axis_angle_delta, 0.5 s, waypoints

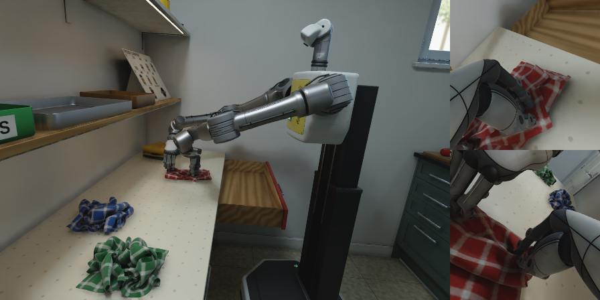R 690 -248 846, 8 9 -99, 6 99 9, 0, tips 19 51 132, 29 60 136, 6 59 136, -12 53 132. L 562 -193 835, -1 -2 -100, 36 93 -2, 9, tips 16 -38 134, 25 -63 135, 6 -63 135, -11 -64 132. Base. Camera 514 1059 1313, -8 -96 -26, -100 7 7

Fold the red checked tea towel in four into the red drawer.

right position: 0.0 0.0 0.0; thumb: 0.3 3.0 -1.7; index: -0.8 -2.3 -1.1; middle: 0.0 -1.2 -0.6; ring: 0.0 0.0 0.0
left position: -0.1 -0.1 -1.6; rotation: -0.10 -0.79 -0.61 0.1; thumb: 0.0 0.0 0.0; index: 0.0 0.0 0.0; middle: 0.0 0.0 0.0; ring: 0.0 0.0 0.0
base: 0.0 0.0 0.0
